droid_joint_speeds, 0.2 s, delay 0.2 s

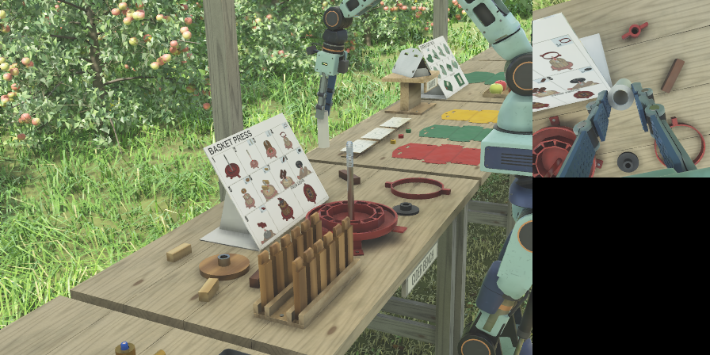R joints -14 30 -18 93 12 47 -9, 608 13 1070, 21 0 -98, 3 -100 0, 33. Torso joints 425. Base. Camera -280 1793 1509, 50 -81 -31, -86 -51 -6

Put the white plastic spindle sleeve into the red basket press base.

[-0.38, -0.60, 0.09, 0.52, -0.27, 0.03, 0.19, 1.00, 0.000, 0.000, 0.000, 0.00]
